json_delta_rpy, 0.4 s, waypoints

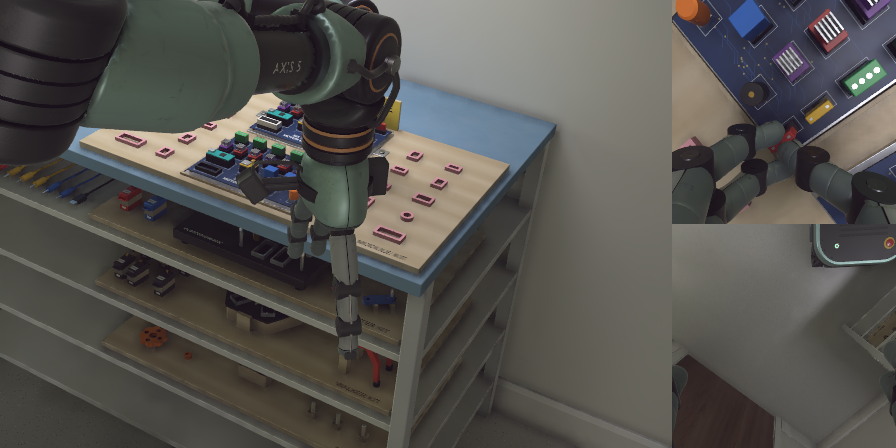R 328 -369 1069, 0 0 -100, 0 100 0, 126, tips 0 -75 146, 12 74 147, -12 74 147. L 524 262 834, -11 -17 -98, -5 98 -17, 0, tips 0 4 144, 12 -8 146, -12 1 143. Base. Camera 127 -1007 1584, 26 79 -55, 96 -27 6

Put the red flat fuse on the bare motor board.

{"right": {"position": {"x": 0.0, "y": 0.1, "z": 0.0}, "rotation": {"roll": 0.0, "pitch": 0.1, "yaw": 0.0}}, "left": {"position": {"x": 0.8, "y": -1.0, "z": -7.4}, "rotation": {"roll": -0.2, "pitch": 0.1, "yaw": 0.2}, "thumb": {"thumb_x": 0.0, "thumb_y": -23.7, "thumb_z": -14.9}, "index": {"index_x": 0.0, "index_y": 27.4, "index_z": -16.4}, "middle": {"middle_x": 0.0, "middle_y": 15.0, "middle_z": -9.4}}, "base": {"forward": 0.1, "left": 0.1, "turn_left": 0.0}}
